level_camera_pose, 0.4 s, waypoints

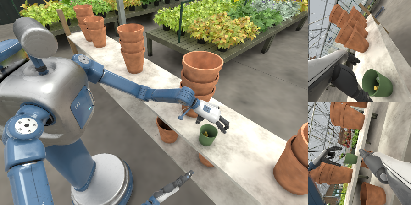R 70 924 438, 5 -29 96, 95 30 4, 40, tips 79 147 106, 38 200 143, 6 218 145, -25 206 138, -57 175 121. L 327 776 616, 32 93 18, -84 19 50, 136, tips 21 16 175, 34 -149 177, 9 -149 178, -14 -57 94, -30 -55 85. Camera 1863, -2 68 73, 100 3 0
R517731359505471596595530504040t500500500i500500500m500500500r500500500l500500500 L582694404532593518416519550136t500500500i500500500m500500500r500500500l500500500

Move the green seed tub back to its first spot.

R517731360505471596595530504040i500504495l500499500 L582710405532593518416519550127t500490502i500510501m500507500l501500500
